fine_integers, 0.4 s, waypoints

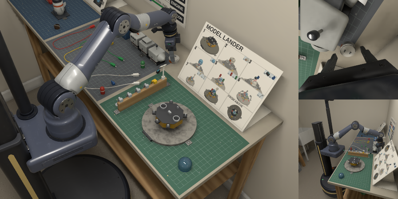R 695 168 43, 13 -11 -99, 62 79 0, 76. Base. Camera -36 -890 1096, 33 59 -74, 87 -49 -1
69544,16802,4275,9703,28168,-873,7600,0,0,0

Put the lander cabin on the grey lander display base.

69765,16418,1658,10197,28010,-935,7600,19,0,1
